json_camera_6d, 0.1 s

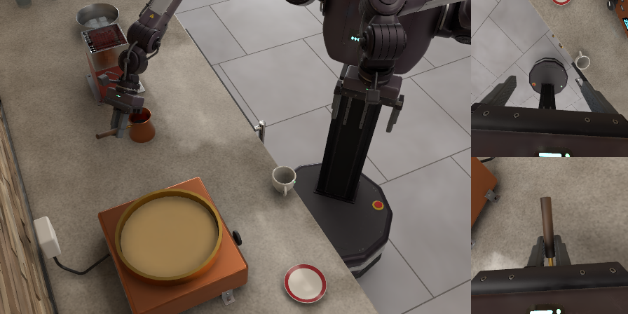R -343 -70 1495, -27 95 17, -80 -32 51, 15. L 277 -83 1135, -1 65 76, -94 -26 21, 110. Camera 2075, 1 -65 -76
{"right": {"position": [-0.343, -0.070, 1.495], "rotation": [-0.540, 0.004, -0.842, -0.799, -0.318, 0.511], "gripper": 0.015}, "left": {"position": [0.277, -0.083, 1.135], "rotation": [-0.334, 0.718, -0.610, -0.942, -0.260, 0.210], "gripper": 0.110}}

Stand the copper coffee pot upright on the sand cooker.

{"right": {"position": [-0.343, -0.072, 1.493], "rotation": [-0.539, 0.003, -0.842, -0.799, -0.318, 0.510], "gripper": 0.000}, "left": {"position": [0.277, -0.083, 1.135], "rotation": [-0.334, 0.718, -0.611, -0.943, -0.260, 0.209], "gripper": 0.110}}
